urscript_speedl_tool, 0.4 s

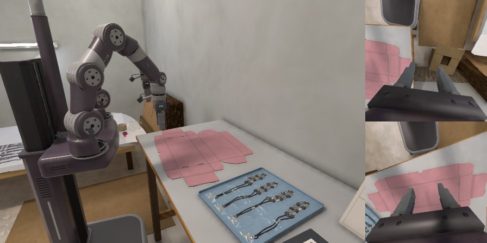R -119 356 948, -1 100 0, -26 0 97, 58. L -230 304 1279, -1 100 0, -26 0 97, 54. Base. Camera 503, -1 34 94, 100 3 0

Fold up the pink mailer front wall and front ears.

speedl(in_tool([-0.088, -0.279, 0.054, -0.01, 0.00, -0.01]), a=5) # right
rq_move(255) # right
speedl(in_tool([-0.119, -0.223, 0.102, -0.01, 0.00, -0.03]), a=5) # left
rq_move(255) # left
set_base([0.000, 0.000, 0.000])
